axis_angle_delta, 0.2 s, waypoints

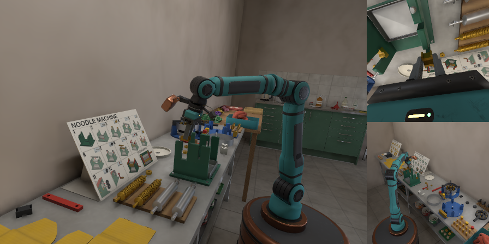R 602 441 198, 21 -1 -98, 7 100 0, 25. Base. Camera 363 1311 455, 28 -94 -21, -95 -30 8

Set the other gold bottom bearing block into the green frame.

position: 0.0 -0.1 -0.2; gripper: 0.0
base: 0.0 0.0 0.0
